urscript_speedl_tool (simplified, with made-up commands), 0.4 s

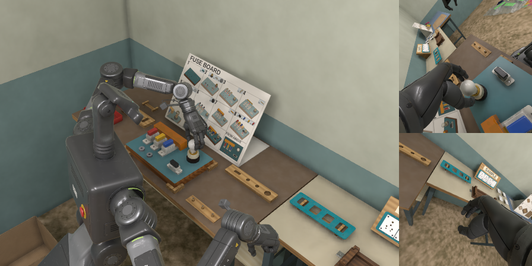R 196 1101 822, 0 100 0, 88 0 48, 28, tips 15 25 125, 24 68 125, 7 68 125, -10 41 66, -21 39 59. L -16 1140 1386, -1 100 0, -55 -1 83, 53, tips 15 -12 125, 23 -81 126, 6 -80 125, -10 -41 63, -21 -39 57. Base. Camera 1272, 1 62 79, 100 -1 0

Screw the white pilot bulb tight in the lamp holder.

right: speedl(in_tool([0.000, -0.001, -0.001, 0.00, 0.00, 0.00]), a=5)
right: rq_move(180)
right: set_thumb([0.000, 0.000, 0.000])
right: set_index([0.000, 0.000, 0.000])
right: set_middle([0.000, 0.000, 0.000])
right: set_ring([0.000, 0.000, 0.000])
right: set_little([0.000, 0.000, 0.000])
left: speedl(in_tool([0.002, 0.000, 0.000, -0.01, 0.00, -1.44]), a=5)
left: rq_move(113)
left: set_thumb([0.000, 0.000, 0.000])
left: set_index([0.000, 0.000, 0.000])
left: set_middle([0.000, 0.000, 0.000])
left: set_ring([0.000, 0.000, 0.002])
left: set_little([-0.001, -0.001, 0.002])
set_base([0.000, 0.000, 0.000])
